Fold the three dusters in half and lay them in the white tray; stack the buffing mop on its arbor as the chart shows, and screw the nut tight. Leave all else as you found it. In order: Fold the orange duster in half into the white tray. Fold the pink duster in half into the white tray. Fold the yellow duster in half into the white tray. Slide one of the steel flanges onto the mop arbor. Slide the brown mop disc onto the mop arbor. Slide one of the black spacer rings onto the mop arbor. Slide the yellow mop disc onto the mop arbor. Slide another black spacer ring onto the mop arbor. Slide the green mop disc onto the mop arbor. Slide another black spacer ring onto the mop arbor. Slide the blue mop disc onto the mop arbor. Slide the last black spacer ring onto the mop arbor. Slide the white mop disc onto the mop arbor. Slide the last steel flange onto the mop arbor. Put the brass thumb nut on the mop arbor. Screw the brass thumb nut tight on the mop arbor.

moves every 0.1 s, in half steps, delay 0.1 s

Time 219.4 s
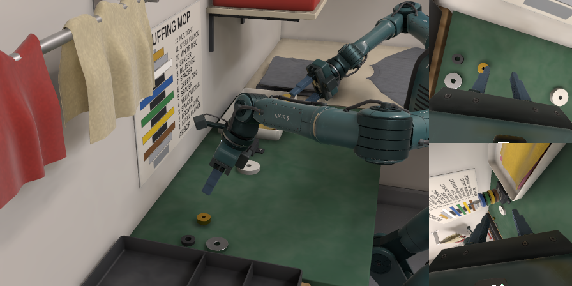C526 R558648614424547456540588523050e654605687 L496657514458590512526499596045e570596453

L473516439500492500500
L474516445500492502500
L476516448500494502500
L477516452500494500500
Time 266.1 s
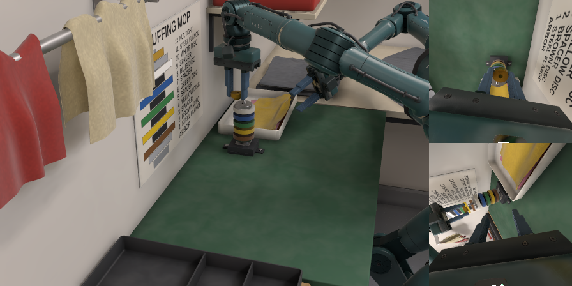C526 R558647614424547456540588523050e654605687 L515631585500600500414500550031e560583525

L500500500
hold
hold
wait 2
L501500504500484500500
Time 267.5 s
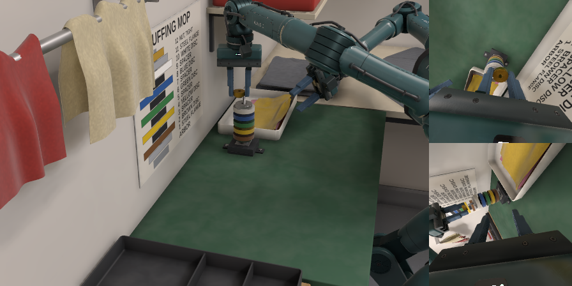C526 R558647614424547456540588523050e654605687 L517631588500600500400500506031e561582527

L503500507500462500500
L503500507500462500500
L503500507500464500500
L503500505500464500500
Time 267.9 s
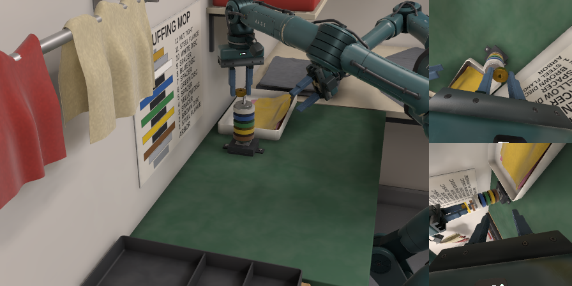C526 R558648614424547456540588523050e654605687 L518631590500600500403500477031e562582529

L503502505500464500500
L503500505500464500500e505494507
L503500505500464500500
L503498505500462500500
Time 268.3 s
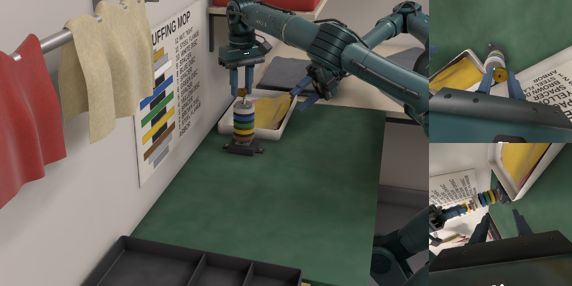C526 R558647614424547456540588523050e654605687 L518631591500600500412500452031e563582530

L503500505500462500500
L501500504500464500500
L501500504500466500500
L503500505500466500500
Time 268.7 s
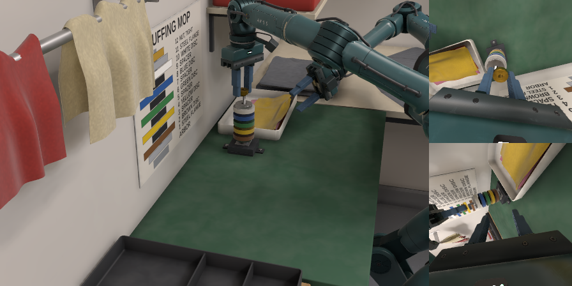C526 R558647614424547456540588523050e654605687 L519631592500600500429500429031e563581531

L503500505500464500500e505494507
L501500504500464500500
L502500502500464500500
L502502502500464500500
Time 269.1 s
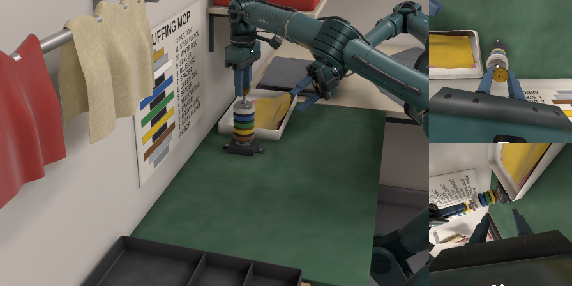C526 R558647614424547456540588523050e654605687 L519631593500600500451500413031e564581532

L502500502500464500500
L502500502500466500500
L502500502500466500500
L502500502500464500500
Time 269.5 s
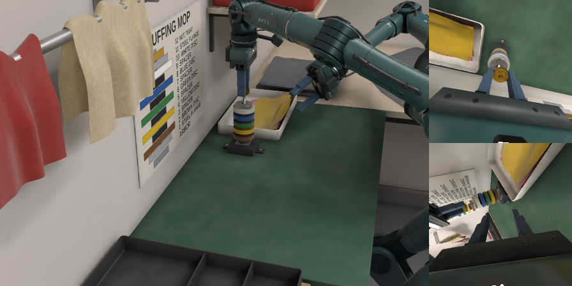C526 R558647614424547456540588523050e654605687 L520631593500600500476500403031e564581532

L502500502500464500500
L502500502500466500500
L502500502500464500500
L502500502500464500500
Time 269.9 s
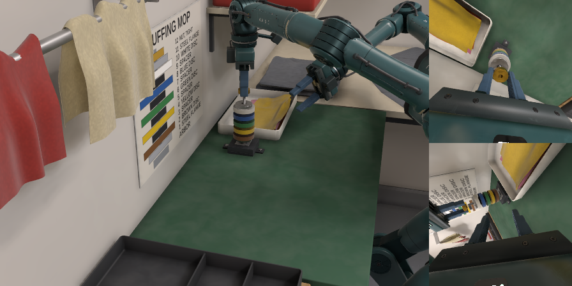C526 R558647614424547456540588523050e654605687 L520632594500600500502500400031e564581533

L500502502500466500500
L500502502500466500500
L500502500500466500500
L500500500500478500500
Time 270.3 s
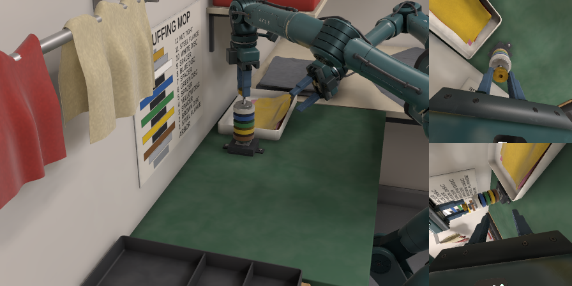C526 R558647614424547456540588523050e654605687 L520632594500600500529500404031e564581533

L500500500
hold
hold
hold
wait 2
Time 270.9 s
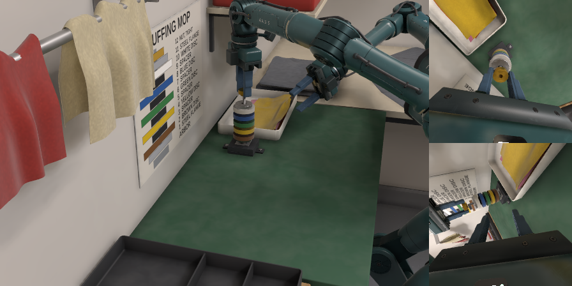C526 R558647614424547456540588523050e654605687 L520632594500600500538500408031e564581533

L500502500
L500504500
L500506500
L500504500
L500504500
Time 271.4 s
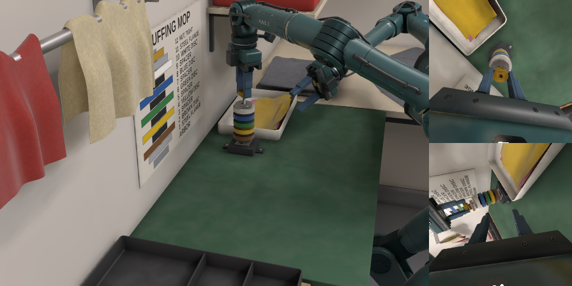C526 R558647614424547456540588523050e654605687 L520633594500600500538500408031e564581533

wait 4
L500500500
L500502500
L500504500
hold
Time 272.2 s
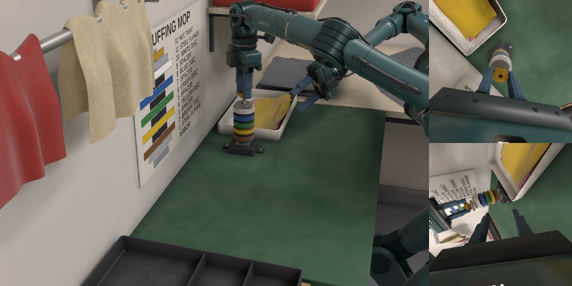C526 R558647614424547456540588523050e654605687 L520634594500600500538500408031e564581533

L502502500
hold
hold
hold
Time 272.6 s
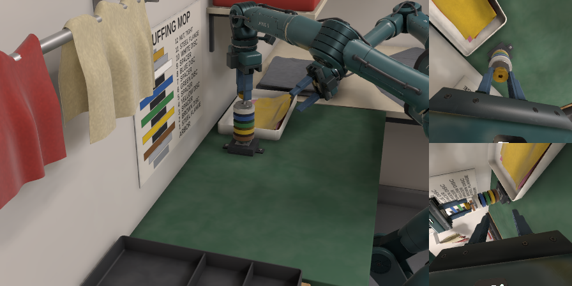C526 R558647614424547456540588523050e654605687 L520634594500600500538500408031e564581533

L500500500
L500502500
hold
L500502500
L500502500
hold
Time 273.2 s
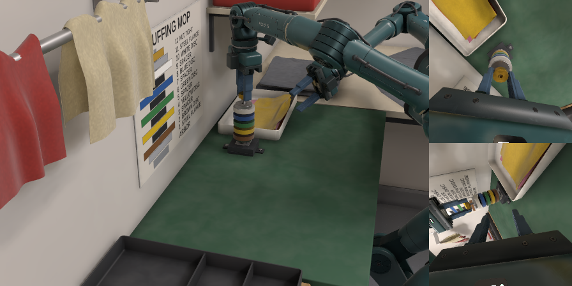C526 R558647614424547456540588523050e654605687 L520635594500600500538500408031e564582533

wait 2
L500500500
L500502500
L500504500
hold
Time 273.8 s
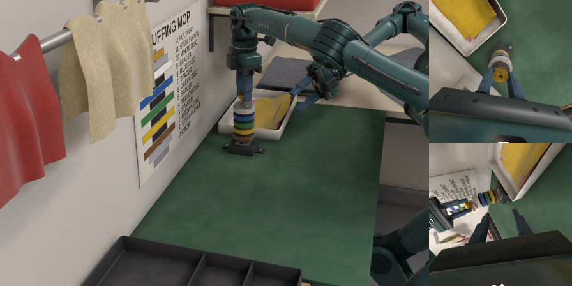C526 R558647614424547456540588523050e654605687 L520635594500600500538500408031e564582533

hold
L500500500
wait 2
L500502500
hold
L500504500
hold
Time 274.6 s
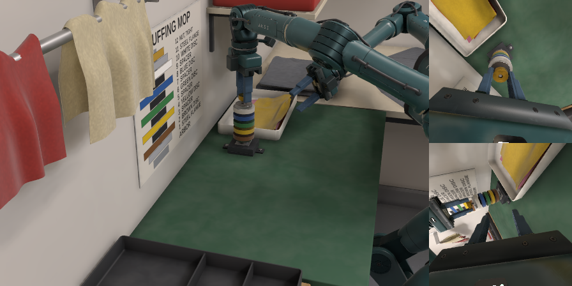C526 R558647614424547456540588523050e654605687 L520636594500600500538500408031e564582532

hold
hold
L500500498
L500502498
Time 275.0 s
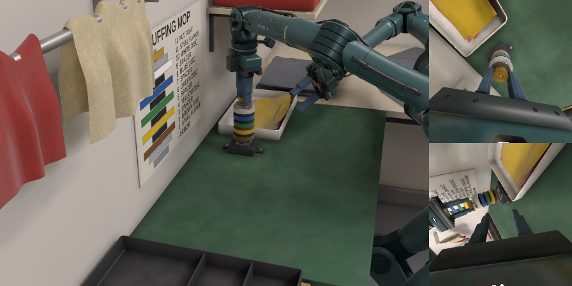C526 R558647614424547456540588523050e654605687 L520637594500600500538500408031e563582532

hold
L500504500
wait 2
L500504500498530500500
L500504500498558500500e502502500
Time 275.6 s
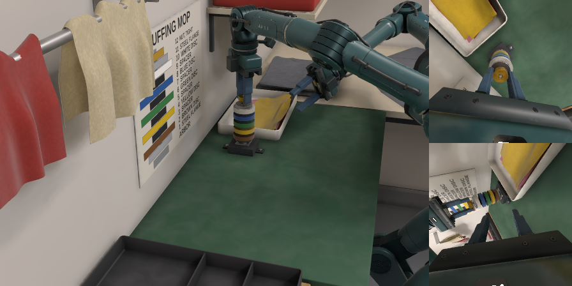C526 R558647614424547456540588523050e654605687 L520637594500600500538500408031e563582532

L500504500500570500500
L500504500500570500500
L500504500498570500500
L500504500498570500500
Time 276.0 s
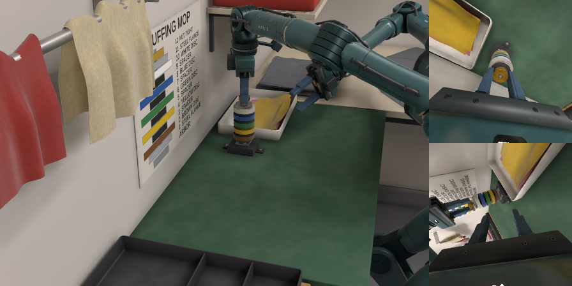C526 R558647614424547456540588523050e654605687 L520637594500600500492500400031e563583532

L500504500500570500500e498504500
L500504500500572500500
L500504500498572500500
L500504500500570500500
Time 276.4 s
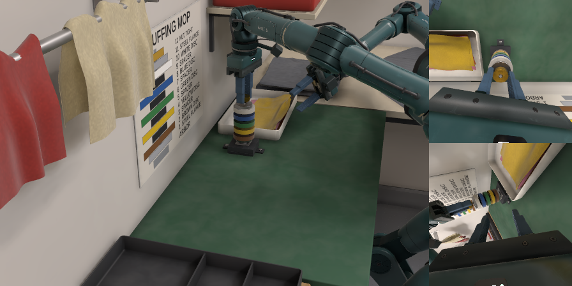C526 R558647614424547456540588523050e654606687 L520637594500600500443500418031e562584532

L500504500500570500500e498502500
L500504500500572500500
L500504500500570500500
L500504500500570500500
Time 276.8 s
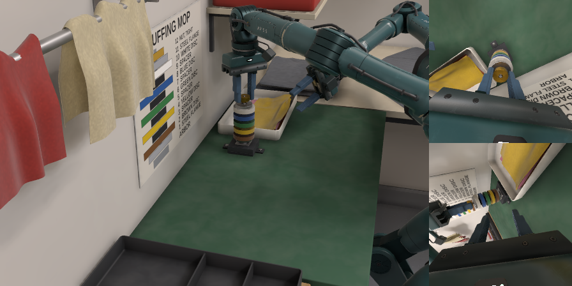C526 R558647614424547456540588523050e654605687 L520637594500600500410500457031e562585531

L502504500500570500500e496504499
L502504500500566500500
L500504500500542500500
hold
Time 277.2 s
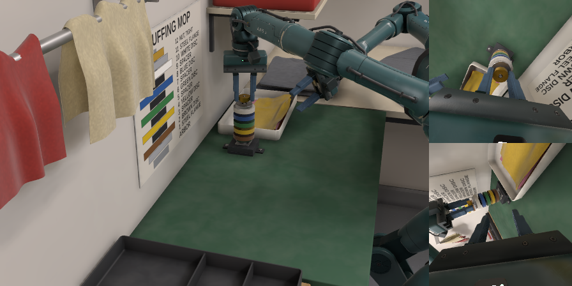C526 R558647614424547456540588523050e654605687 L521637594500600500400500506031e561586531

hold
hold
L500504502500530500500
L502504502500560500500e500502502
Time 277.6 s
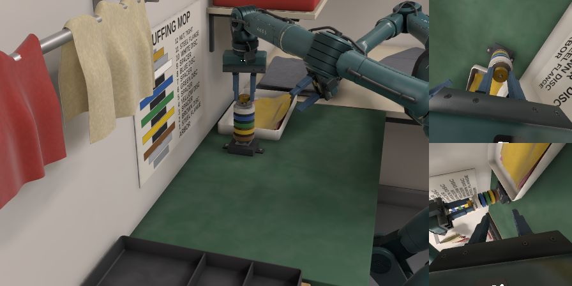C526 R558647614424547456540588523050e654605687 L520637594500600500401500513031e561587531

L502504500500570500500
L502504500500570500500
L500504500500570498500
L500504500500570498500e497504504
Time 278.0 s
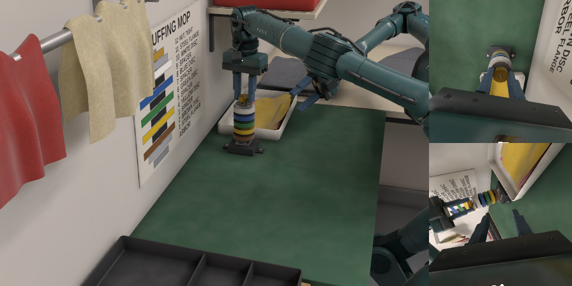C526 R558647614424547456540588523050e654606687 L521637594499600500417499556031e561587530

L502504500500570500500
L502504500500572500500
L502504500500570500500
L502504500500570500500e498502502
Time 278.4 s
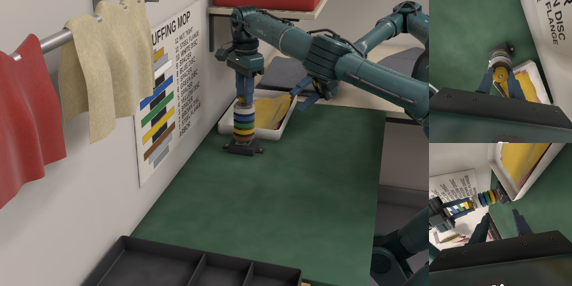C526 R558647614424547456540588523050e654605687 L521637594500600500457500590031e560588530

L500504502500570498500
L500504502498570498500
L502504500500570500500
L502504500500572500500e499500496
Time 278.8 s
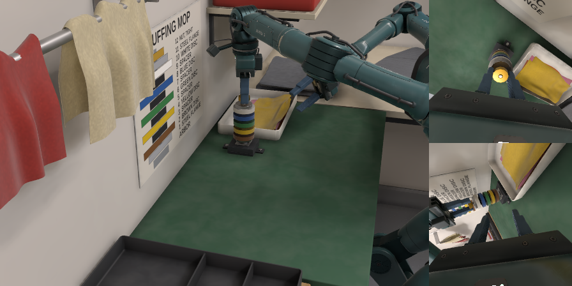C526 R558647614424547456540588523050e654605687 L521637594500600500507500600031e560589531

L500504500500572498500
L502504502500566500500
L502504500500542500500
hold
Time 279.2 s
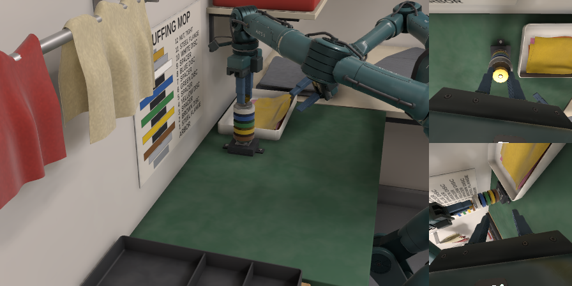C526 R558647614424547456540588523050e654605687 L521637594500600500556500583031e560590530

hold
hold
L500504500500500500514
hold
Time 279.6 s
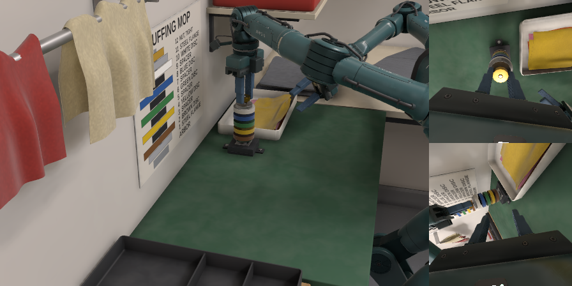C526 R558647614424547456540588523050e654605687 L521637594500600500561500579031e559590530

hold
L500502500
hold
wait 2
L500498502500458500500
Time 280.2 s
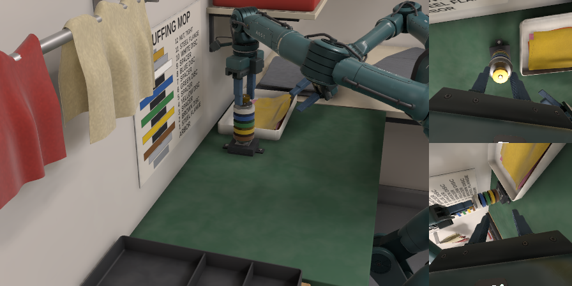C526 R558647614424547456540588523050e654605687 L521638594500600500561500579045e559590530

L500498502500416500500e505490505
L500500500500402500500
L500498500500402500500
L500498500500402500500
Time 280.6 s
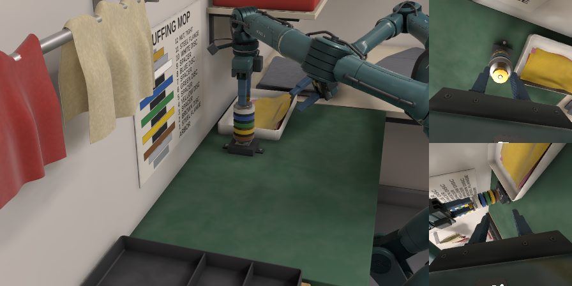C526 R558647614424547456540588523050e654605687 L521637594500600500516500599045e560589530

L500498500500400500500e504492503
L500500500500400500500
L500500500500402500500
L500500500500400500500e504492503
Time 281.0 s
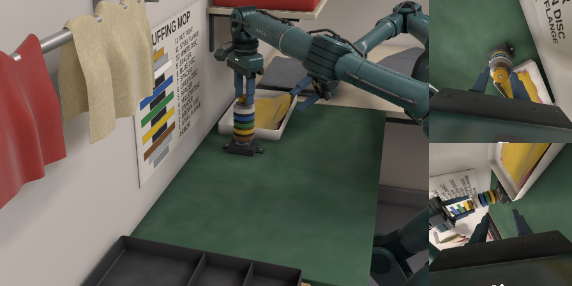C526 R558647614424547456540588523050e654605687 L521637594500600500445500584045e560588530

L500498500500400500500
L500498500500400500500
L500500500500400500500e504492503
L500502500500400500500
